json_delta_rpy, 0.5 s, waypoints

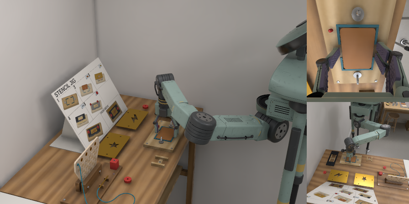R 662 62 32, -4 -2 -100, -98 -20 4, 79. Base. Camera -104 1495 1048, 44 -76 -47, -86 -51 1

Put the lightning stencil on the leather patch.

{"arm": {"position": {"x": 27.5, "y": -4.8, "z": 46.2}, "rotation": {"roll": 0.5, "pitch": 0.1, "yaw": 0.0}, "grip": 0.99}, "base": {"forward": -0.5, "left": -0.1, "turn_left": 0.0}}
